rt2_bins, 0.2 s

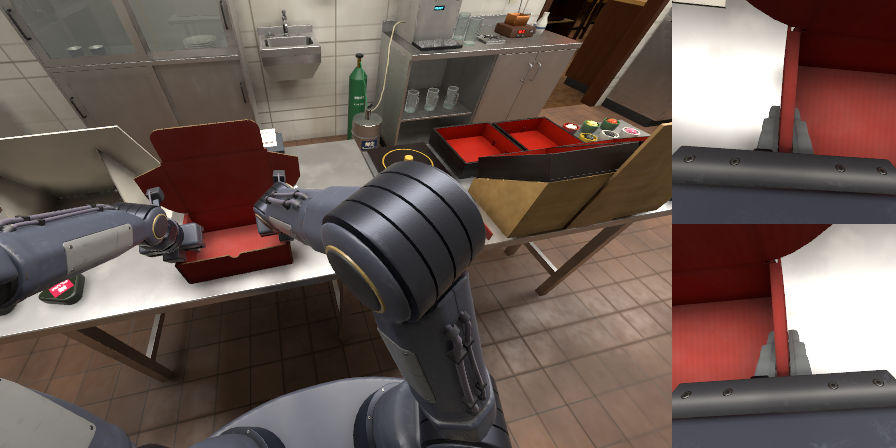R 517 1 29, 53 1 -85, 0 -100 0, 9. L 513 231 23, 46 0 -89, 0 -100 0, 9. Base. Camera 45 -18 549, 65 -16 -74, -23 -97 0

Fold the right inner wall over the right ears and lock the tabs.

0 128 128 130 128 128 128 255 128 128 129 128 127 128 255 128 128 128
